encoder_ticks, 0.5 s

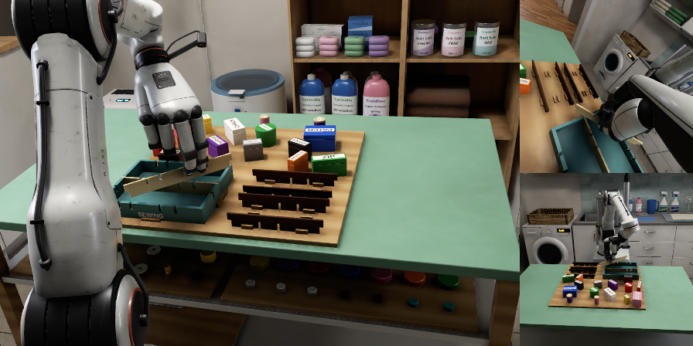R joints -16 25 84 -72 144 102, 516 47 96, -6 -7 -100, -80 -59 9, 0, tips 21 54 176, 34 74 178, 9 75 177, -14 60 79, -31 60 72. Torso joints 412. Base. Camera -332 -343 559, 84 26 -47, 25 -97 -8
1868,2330,2998,1224,3683,3214,0,21,54,176,34,74,178,9,75,177,-14,60,79,-31,60,72,412,0,0,2048

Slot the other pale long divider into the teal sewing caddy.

1931,2364,2952,1409,3765,3487,0,23,71,171,31,65,175,8,68,174,-14,61,79,-31,60,72,412,0,0,2048
